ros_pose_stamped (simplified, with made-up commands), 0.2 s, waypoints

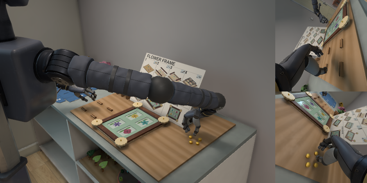R 403 -608 51, 0 0 -100, 46 89 0, 26, tips 15 26 124, 23 67 125, 6 67 125, -10 40 66, -21 39 60. L 499 2 76, 45 -36 -82, 4 92 -38, 48, tips 15 -15 124, 23 -78 125, 6 -79 125, -10 -40 66, -21 -39 60. Base. Camera -574 -769 748, 82 36 -44, 38 -93 -5
right_pose: {position: {x: 0.4032, y: -0.6081, z: 0.0510}, orientation: {x: 0.237, y: 0.972, z: 0.002, w: 0.001}}
right_gripper: {position: 0.0261}
right_thumb: {thumb_x: 0.0150, thumb_y: 0.0262, thumb_z: 0.1244}
right_index: {index_x: 0.0235, index_y: 0.0671, index_z: 0.1254}
right_middle: {middle_x: 0.0063, middle_y: 0.0674, middle_z: 0.1250}
right_ring: {ring_x: -0.0099, ring_y: 0.0399, ring_z: 0.0662}
right_little: {little_x: -0.0215, little_y: 0.0388, little_z: 0.0600}
left_pose: {position: {x: 0.4995, y: 0.0016, z: 0.0758}, orientation: {x: -0.024, y: 0.953, z: -0.194, w: 0.231}}
left_gripper: {position: 0.0483}
left_thumb: {thumb_x: 0.0150, thumb_y: -0.0149, thumb_z: 0.1242}
left_index: {index_x: 0.0235, index_y: -0.0779, index_z: 0.1254}
left_middle: {middle_x: 0.0064, middle_y: -0.0786, middle_z: 0.1253}
left_ring: {ring_x: -0.0100, ring_y: -0.0399, ring_z: 0.0659}
left_little: {little_x: -0.0212, little_y: -0.0390, little_z: 0.0597}
base: {forward: 0.0000, left: 0.0000, turn_left: 0.000}

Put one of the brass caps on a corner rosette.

right_pose: {position: {x: 0.4032, y: -0.6081, z: 0.0490}, orientation: {x: 0.238, y: 0.971, z: 0.001, w: 0.001}}
right_gripper: {position: 0.0255}
right_thumb: {thumb_x: 0.0152, thumb_y: 0.0262, thumb_z: 0.1244}
right_index: {index_x: 0.0235, index_y: 0.0672, index_z: 0.1254}
right_middle: {middle_x: 0.0063, middle_y: 0.0675, middle_z: 0.1249}
right_ring: {ring_x: -0.0105, ring_y: 0.0399, ring_z: 0.0662}
right_little: {little_x: -0.0209, little_y: 0.0388, little_z: 0.0595}
left_pose: {position: {x: 0.4995, y: 0.0012, z: 0.0761}, orientation: {x: -0.024, y: 0.953, z: -0.194, w: 0.232}}
left_gripper: {position: 0.0489}
left_thumb: {thumb_x: 0.0156, thumb_y: -0.0142, thumb_z: 0.1242}
left_index: {index_x: 0.0237, index_y: -0.0787, index_z: 0.1253}
left_middle: {middle_x: 0.0064, middle_y: -0.0787, middle_z: 0.1252}
left_ring: {ring_x: -0.0101, ring_y: -0.0400, ring_z: 0.0654}
left_little: {little_x: -0.0208, little_y: -0.0390, little_z: 0.0597}
